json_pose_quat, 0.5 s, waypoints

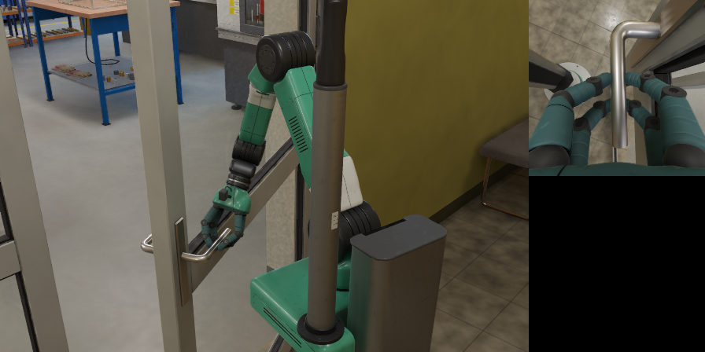R 364 140 1017, -21 50 -84, 80 58 14, 12, tips 18 -12 146, 18 16 145, -18 5 146, -18 -4 145. Camera -727 701 1775, 76 -49 -42, -54 -84 -1
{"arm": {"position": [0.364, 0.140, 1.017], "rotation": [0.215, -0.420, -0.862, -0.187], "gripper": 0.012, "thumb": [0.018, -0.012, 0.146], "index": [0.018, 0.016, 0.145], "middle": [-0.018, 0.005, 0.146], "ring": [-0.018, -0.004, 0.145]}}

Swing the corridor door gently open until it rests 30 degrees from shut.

{"arm": {"position": [0.308, 0.094, 1.019], "rotation": [0.222, -0.388, -0.877, -0.177], "gripper": 0.000, "thumb": [0.018, 0.017, 0.128], "index": [0.018, -0.023, 0.121], "middle": [-0.018, -0.035, 0.114], "ring": [-0.018, 0.033, 0.115]}}
